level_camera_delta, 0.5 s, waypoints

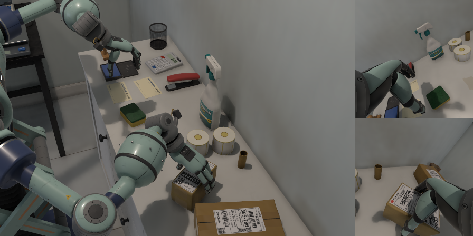R 72 938 762, 7 99 11, 83 0 -56, 96, tips 15 -12 123, 21 106 124, 4 106 125, -13 107 122. L -168 792 1104, 0 100 0, -86 0 -52, 84, tips 15 3 124, 21 -96 125, 4 -96 126, -12 -97 121. Camera 1012, 1 68 74, 100 -2 0

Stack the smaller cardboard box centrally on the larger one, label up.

R500500500500500500486t500512502i500488502m500488500r500488500 L500500500500500500501t500501500i500500500m500500500r500499500
